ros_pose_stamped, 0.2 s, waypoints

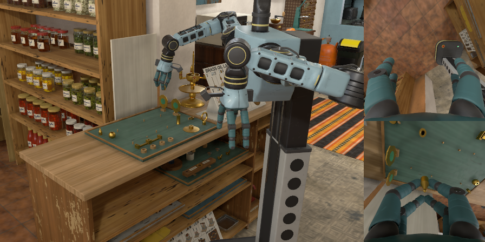R 360 -491 203, 20 -11 -97, 52 85 1, 10, tips 19 -12 131, 19 14 131, -19 6 128, -19 -5 128. L 263 429 335, 0 0 -100, 0 -100 0, 112, tips 19 66 131, 19 -66 131, -19 -66 131, -19 66 131. Base. Camera 552 1350 751, -15 -92 -37, -99 16 1
right_pose: {position: {x: 0.3602, y: -0.4911, z: 0.2033}, orientation: {x: 0.268, y: 0.957, z: -0.025, w: 0.109}}
right_gripper: {position: 0.0102}
right_thumb: {thumb_x: 0.0187, thumb_y: -0.0125, thumb_z: 0.1309}
right_index: {index_x: 0.0186, index_y: 0.0139, index_z: 0.1310}
right_middle: {middle_x: -0.0186, middle_y: 0.0064, middle_z: 0.1282}
right_ring: {ring_x: -0.0186, ring_y: -0.0053, ring_z: 0.1283}
left_pose: {position: {x: 0.2634, y: 0.4286, z: 0.3352}, orientation: {x: 1.000, y: 0.000, z: -0.001, w: 0.000}}
left_gripper: {position: 0.1117}
left_thumb: {thumb_x: 0.0186, thumb_y: 0.0661, thumb_z: 0.1310}
left_index: {index_x: 0.0186, index_y: -0.0661, index_z: 0.1310}
left_middle: {middle_x: -0.0186, middle_y: -0.0661, middle_z: 0.1310}
left_ring: {ring_x: -0.0186, ring_y: 0.0661, ring_z: 0.1310}
base: {forward: 0.0000, left: 0.0000, turn_left: 0.000}

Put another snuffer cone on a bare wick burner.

right_pose: {position: {x: 0.3079, y: -0.5424, z: 0.2178}, orientation: {x: 0.281, y: 0.953, z: -0.026, w: 0.109}}
right_gripper: {position: 0.0000}
right_thumb: {thumb_x: 0.0187, thumb_y: -0.0025, thumb_z: 0.1264}
right_index: {index_x: 0.0186, index_y: -0.0038, index_z: 0.1233}
right_middle: {middle_x: -0.0186, middle_y: -0.0019, middle_z: 0.1245}
right_ring: {ring_x: -0.0186, ring_y: 0.0036, ring_z: 0.1237}
left_pose: {position: {x: 0.2632, y: 0.4286, z: 0.3352}, orientation: {x: 1.000, y: 0.000, z: -0.001, w: 0.000}}
